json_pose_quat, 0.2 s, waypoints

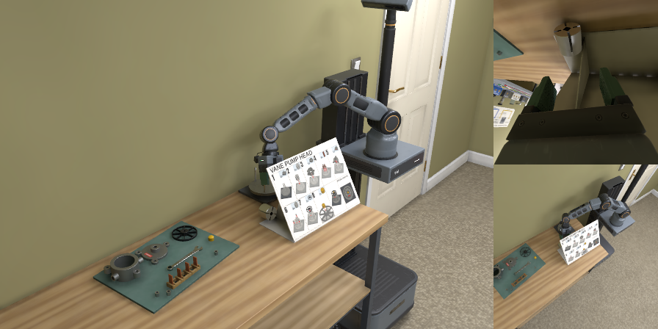R -58 -597 152, 36 -25 -90, 4 97 -26, 73. Base. Camera 1197 -1889 1097, -66 61 -43, 68 73 -2
{"arm": {"position": [-0.058, -0.597, 0.152], "rotation": [0.184, -0.005, 0.974, -0.131], "gripper": 0.073}, "base": [0.000, 0.000, 0.000]}

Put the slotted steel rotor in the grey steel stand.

{"arm": {"position": [-0.060, -0.613, 0.110], "rotation": [0.184, -0.005, 0.974, -0.135]}}
